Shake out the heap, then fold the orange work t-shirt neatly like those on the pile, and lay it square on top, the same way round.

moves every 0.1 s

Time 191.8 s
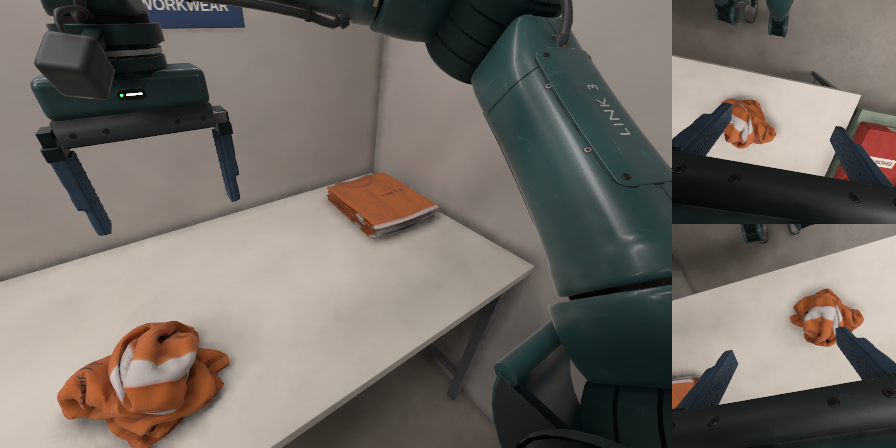C535 R458545316500600500414500449110e532503325 L421545258500600501414500449110e387498191 E469535

E578539
E606553
E618559
E612555
E587543
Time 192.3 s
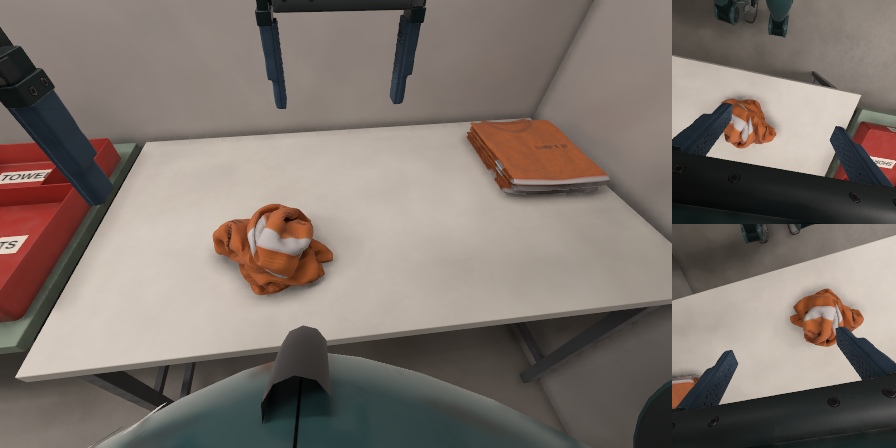C550 R505540326500600500400500497110e574498299 L445539293500600501400500497110e383492250 E498549

hold
hold
hold
hold
hold
hold
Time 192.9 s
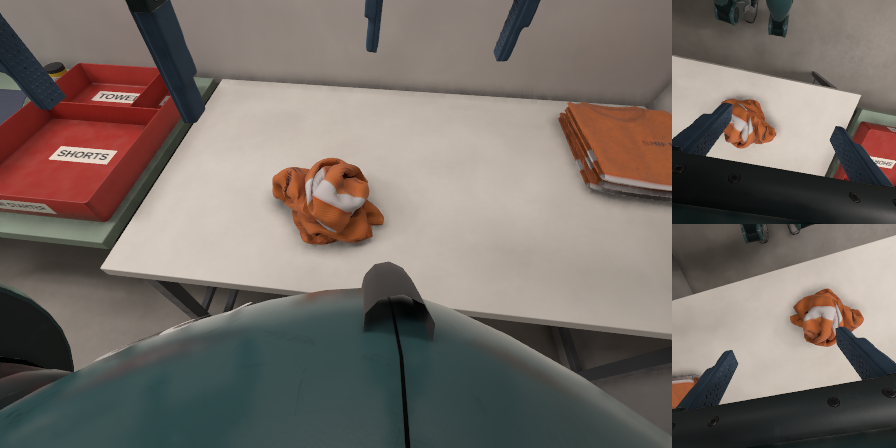C555 R522538325500600500401500515110e585496285 L457538302500600501401500515110e388491272 E508554

hold
L500501501500499500500
L500502501500497500500
L501503502500495500500
L501503503500493499497
L501504504499491499500
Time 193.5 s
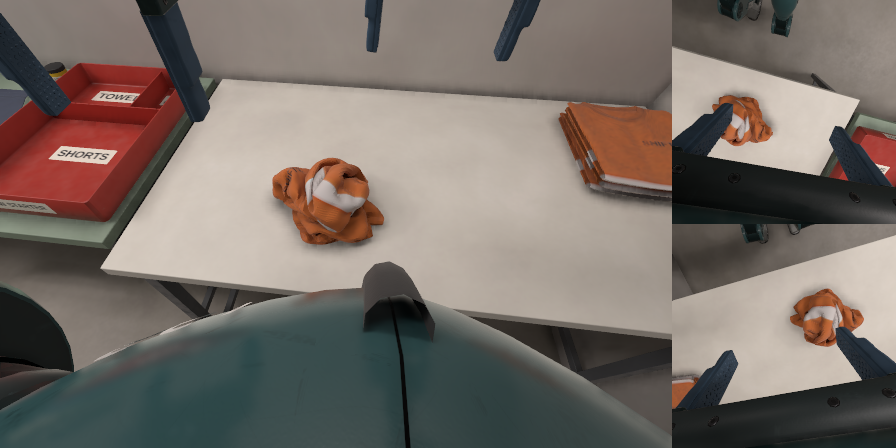C555 R522538325500600500401500515110e585496285 L457539304501600501400501506107e388490272 E508554

L501505505499490499496
L502507506500488499500
L503508507500486499497
L503509507499485499500
L502509508499483499497
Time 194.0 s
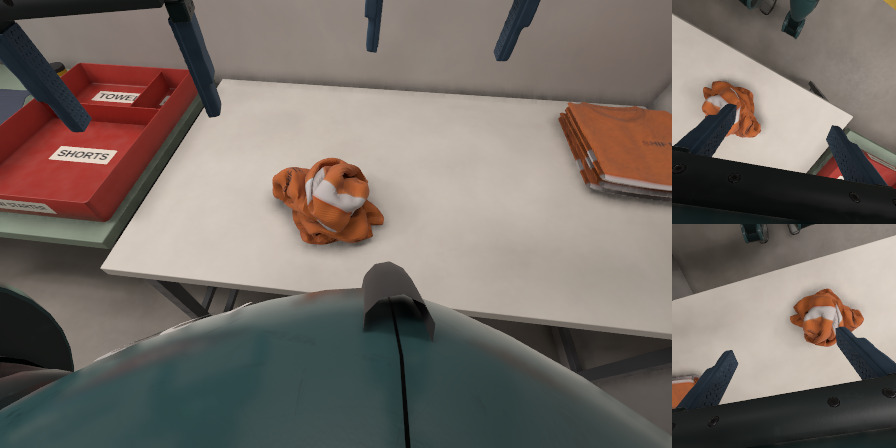C555 R522538325500600500401500515110e585496285 L458543307503600500402503482098e390490273 E508554

L502510508499482499500
L503511508499481499497
L503512509499481498500
L503512509500481498496
L503512509500480499500
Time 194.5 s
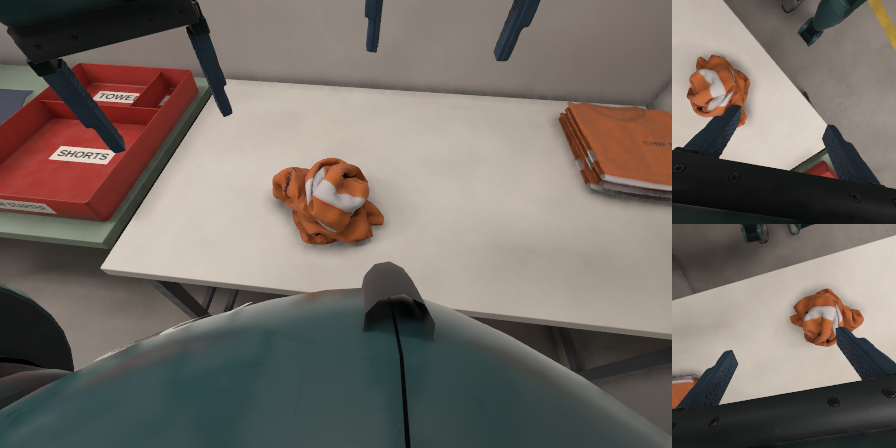C555 R522538324500600500401500515110e585496285 L460549312506600500414505449091e392488274 E508554

L503511508499480499497
L503512509499481498500
L502512509499481498497
L502513508499481499500
L503513508500481499497e504500505
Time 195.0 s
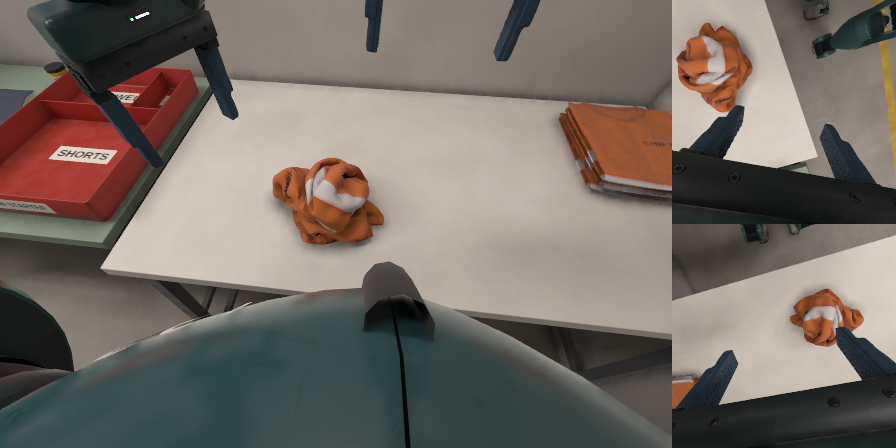C555 R522538325500600500401500515110e585496285 L461556316508600500438505421082e395486276 E508554

L503513508500481498500e499506509
L503512508499481498497e498507509
L502513507499480498500e502502506
L502513507499480499497e503502506
L503513507499481499500e501505509
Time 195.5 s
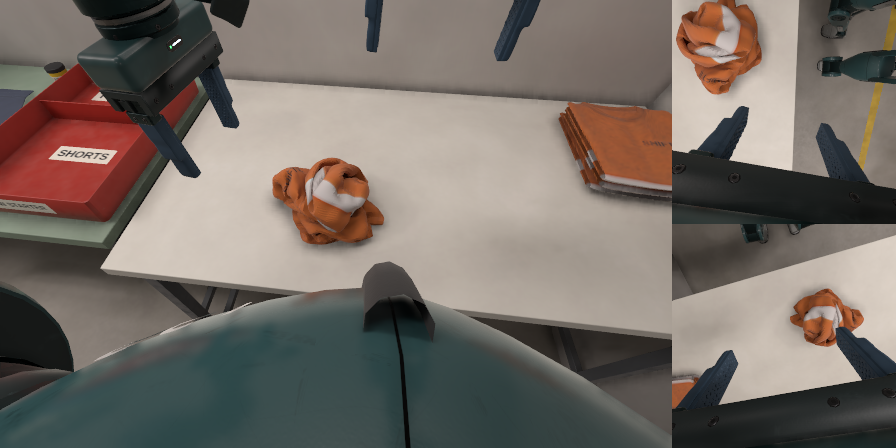C555 R522538325500600500401500515110e585496285 L463563320511599502470505405076e395488280 E508554

L503514508500481499497e499509511
L502514508500481499500e500506509
L502513507499481498496e503502507
L502513507499481498500e501505508
L502514507499480498500e501507509
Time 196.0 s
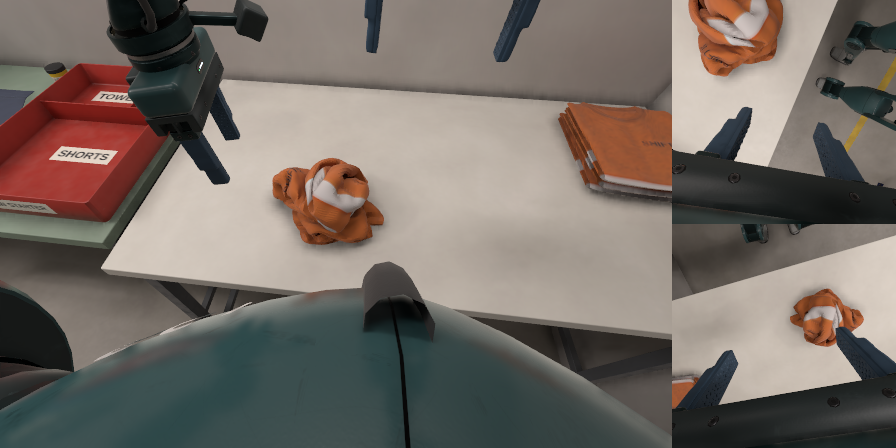C555 R522538325500600500401500515110e585496285 L464570324513599505506504400069e396491285 E508554

L502515507498481498500e503505508
L503515506497481498497e503506509
L503515506497481498500e502506509
L503514506497481497500e500508509
L502515506497481497500e501507508
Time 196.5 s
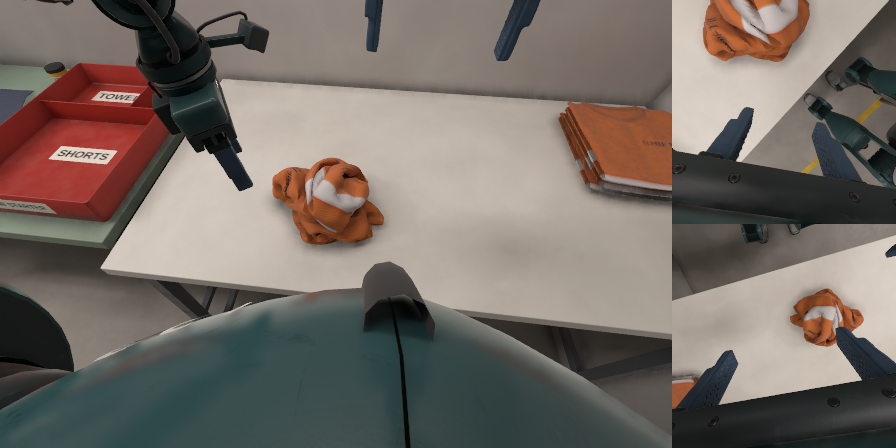C555 R522538324500600500401500515110e585496285 L466578328516599504540497408066e397495289 E508554

L502515506497481497497e500508508
L503515506497481497500e502507508
L503515506497481497500e504505508
L502516505496481498500e503506508
L502516506496481497497e499511509
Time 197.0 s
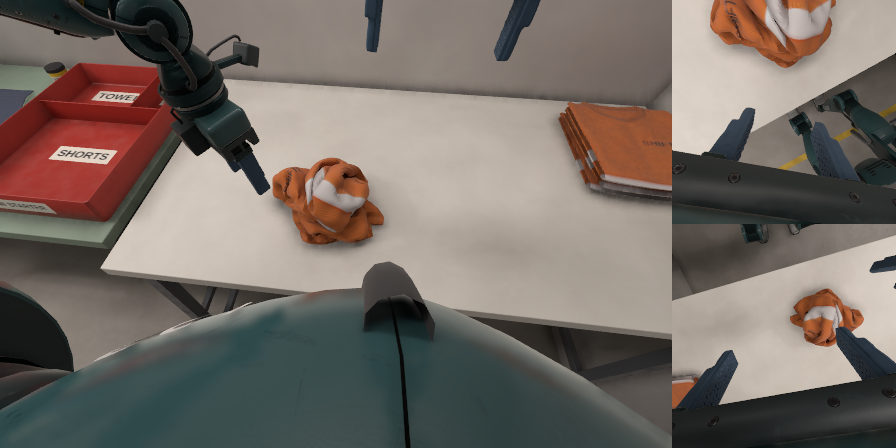C555 R522538325500600500401500515110e585496285 L467586331519598503569489428060e398498294 E508554

L502516506497482497500e500511509
L502517506497481497500e503507508
L503517505497481497500
L503517505497481497497
L502516506497481498500
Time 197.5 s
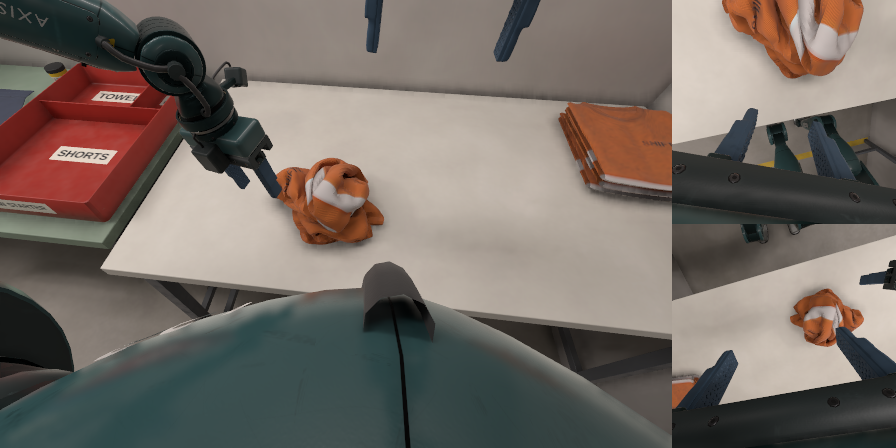C555 R522538325500600500401500515110e585496285 L468596334523597505588481458057e400502298 E508554

L502517506497481498500
L502517506497482497500e501511508
L502518505496482497497e498515508
L502517505497481497500e503510508
L502517505497481497500
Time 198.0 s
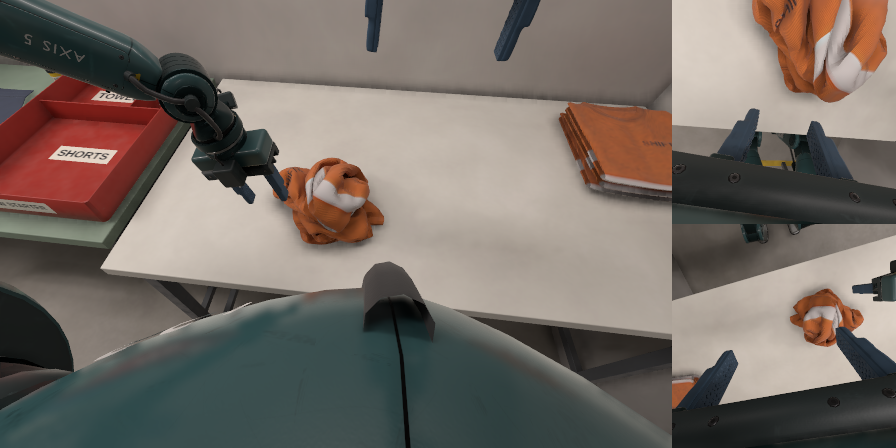C555 R522538324500600500401500515110e585496285 L470604336526596507596475488054e403506303 E508554

L502517504497482497500
L502517504497483498497e507507508
L502515504497484498500e505508507
L501514504497486498500e503509506
L501512504498488498500e503507505
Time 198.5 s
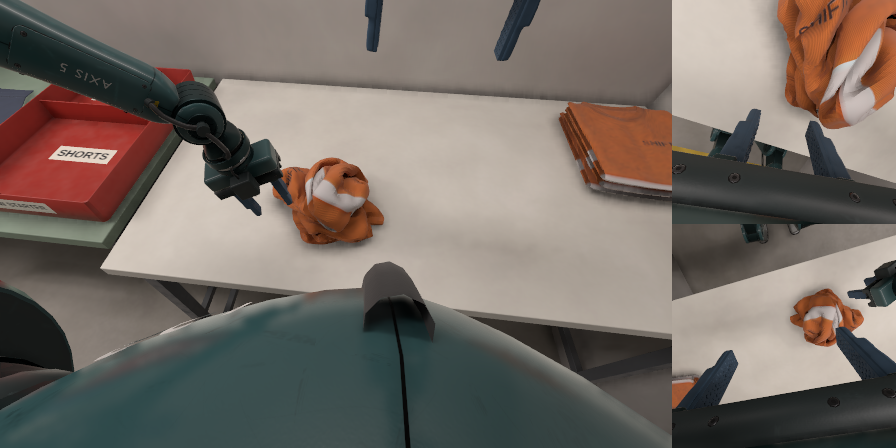C555 R522538325500600500401500515110e585496285 L470613339528596510593471521051e406510307 E508554

L501510502499489498500e501508504
L501509502499491499500e501506504
L500507501499493499500
L500505502499494499500
L500504501499496500500
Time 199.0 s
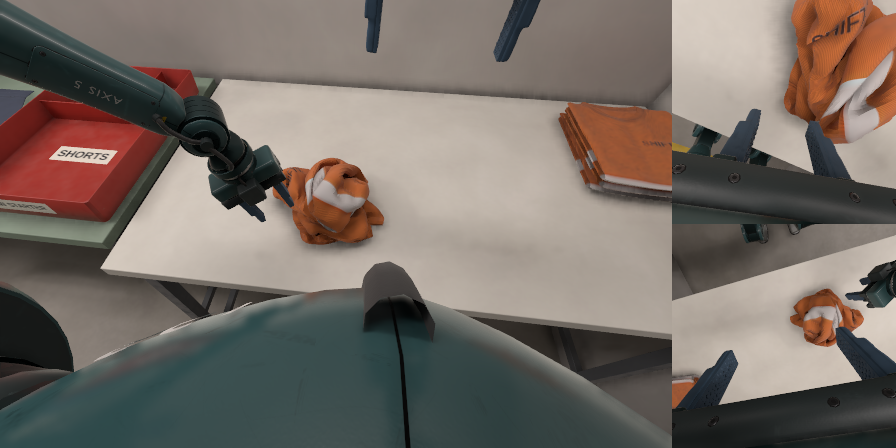C555 R522538324500600500401500515110e585496285 L471617340529595512588469535051e407512309 E508554

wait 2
L500500500
hold
L501501500500500500497
L502507501
L504514502e503510506
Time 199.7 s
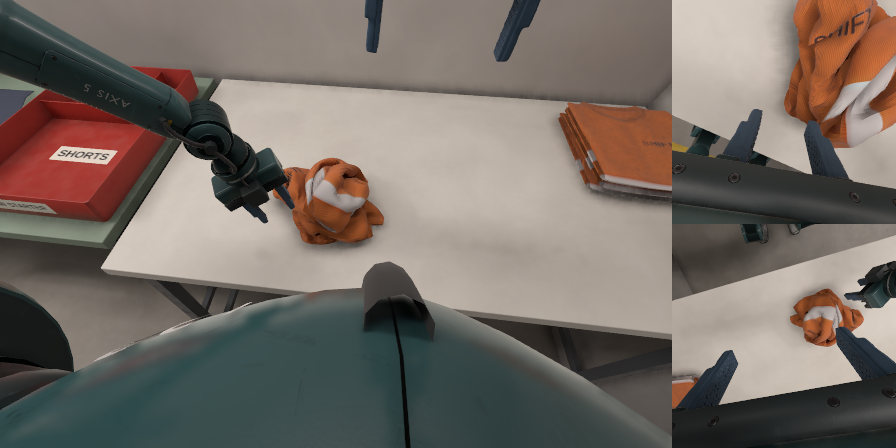C555 R522538325500600500401500515110e585496285 L471619340528595512588470536048e408513310 E508554

L507521503e509514510
L506518502e511509509
L503508501500500499500e507502504
Le501499500
hold
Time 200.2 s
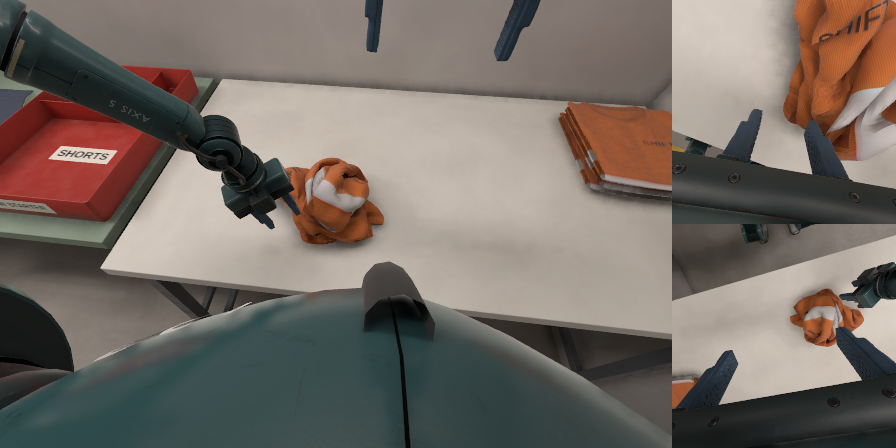C555 R522538325500600500401500515110e585496285 L473625341529595511588469536048e412517313 E508554

hold
hold
R500502500
R500505500e500504500 Le498502498
R500508500e500508500 Le496504497
R500510500e500511500 L500499500e495505495
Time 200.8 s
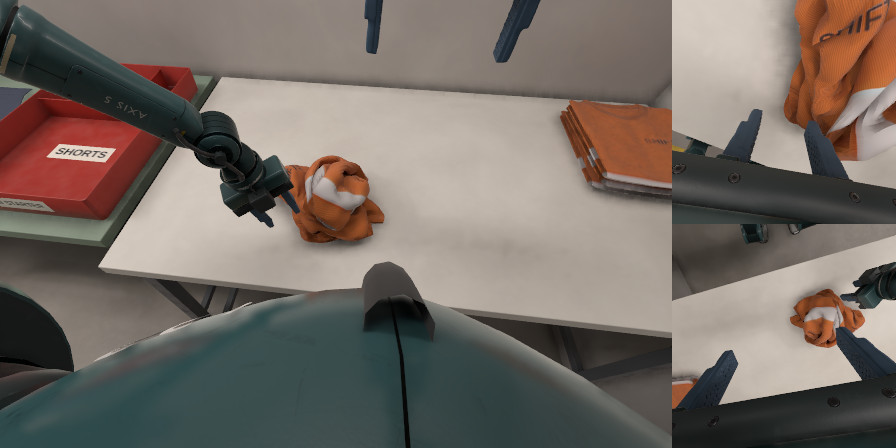C555 R522538324500600500401500515110e585496285 L473623341529595511588469536048e411516312 E508554

R500513500e500514500 Le494506494
R500516500e500516500 Le494508493
R500518500e500518500 Le493510493
R500519500e500519500 Le493511492
R500520500e500521500 Le493512492
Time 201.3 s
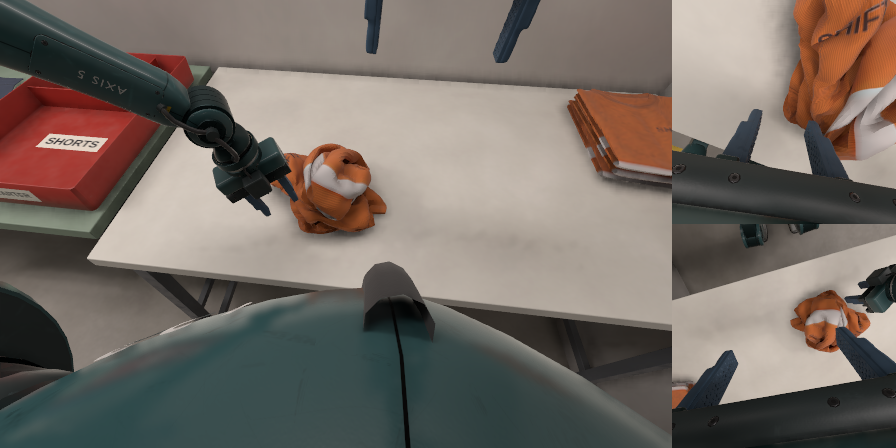C555 R522538324500600500401500515110e585495285 L473613341529595512588469536048e408511309 E508554

R500521500e500521500 Le493512492
R500521500e500521500 L501500500e493512492
R500521500e500521500 Le493513492
R500520500e500521500 Le493514492
R500519500e500520500 Le494513492
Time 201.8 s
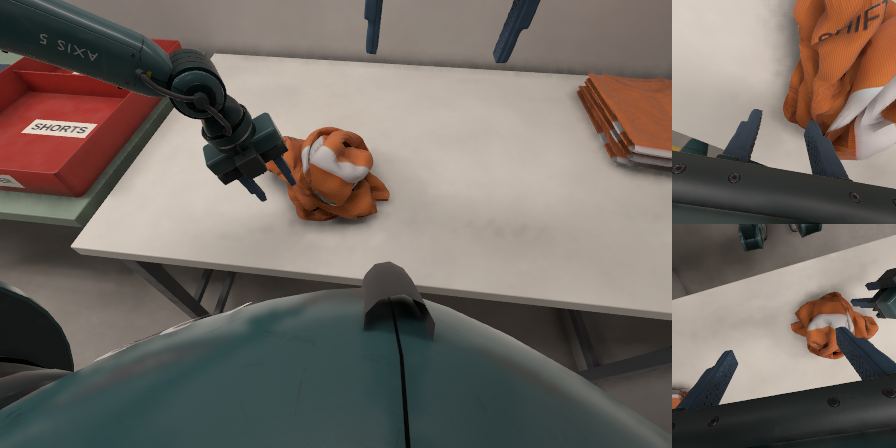C555 R522538324500600500401500515110e585495285 L473602341529595512588469536048e404506304 E508554

R500517500e500518500 Le495512493
R500515500e500515500 Le496510494
R500512500e500511500 L500501500e497508496
R500509500e500509500 Le498506497
R500506500e500506500
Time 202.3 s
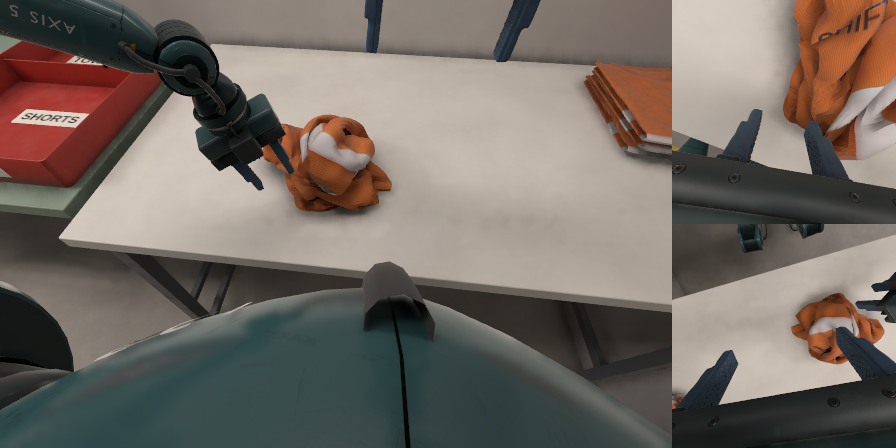C555 R522538324500600500401500515110e585496285 L473595341529595512588469536048e402504302 E508554

hold
hold
hold
hold
L502508501
L504515502500500500497
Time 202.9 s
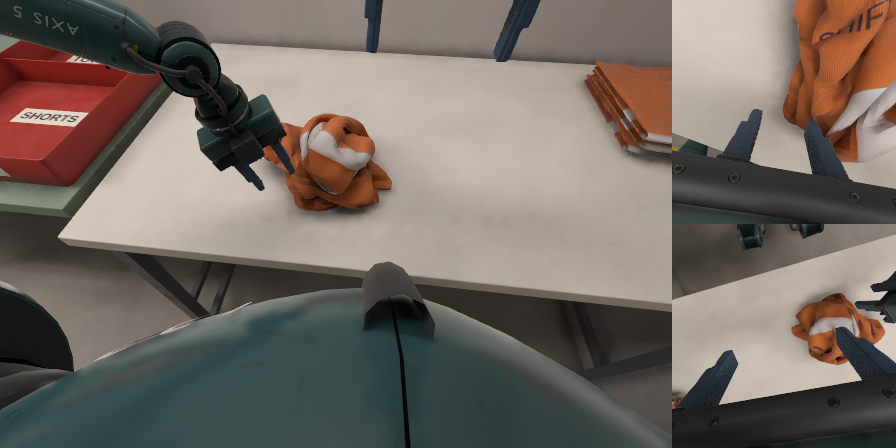C555 R522538324500600500401500515110e585496285 L474597341529595511588469536048e402505302 E508554

L507521503
L508523503
L508526503e514511514
L508525504501500500497e511515513
L507522503e509514511
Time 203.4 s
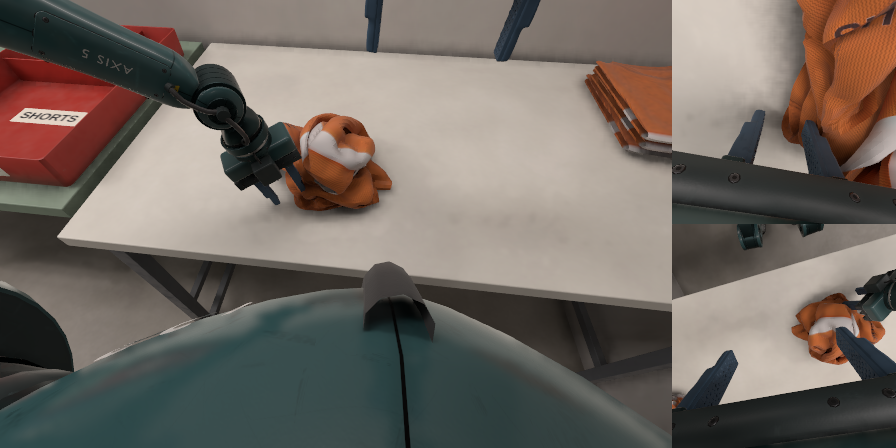C555 R522538325500600500401500515110e585496285 L478609343529595512588469536042e409510309 E508554

L505517502e508510508
L503509501
L502506500500500500493
hold
L504505501500500499494
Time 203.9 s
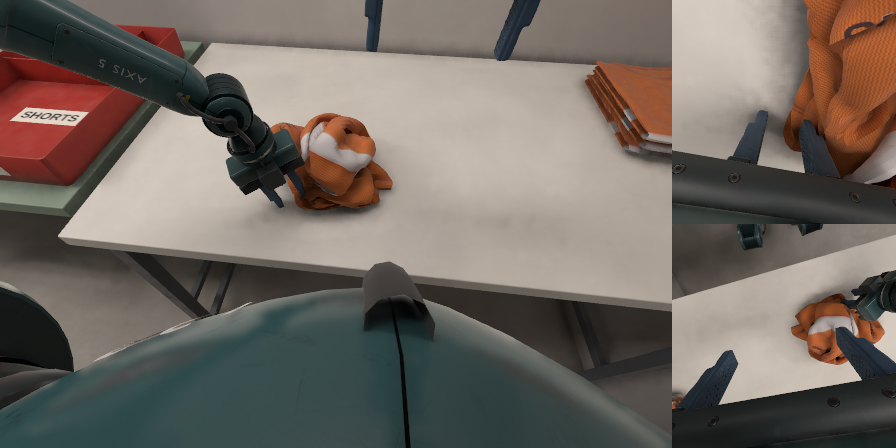C555 R522538325500600500401500515110e585496285 L479612343527596512589471536032e412512311 E508554

L504506501
hold
L502505501501500498493
L502506501
hold
hold
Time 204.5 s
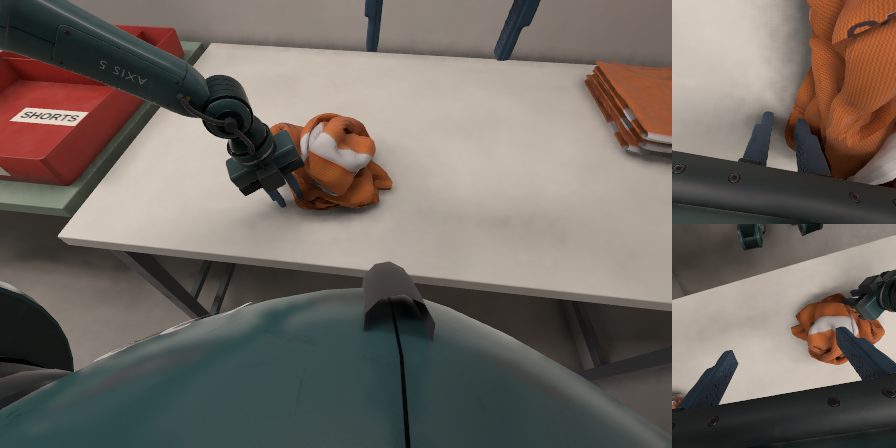C555 R522538325500600500401500515110e585496285 L478612343527596512589471536025e412512311 E508554

L505505502500500498493
L505506502
L502505502
hold
L502505502501500498494
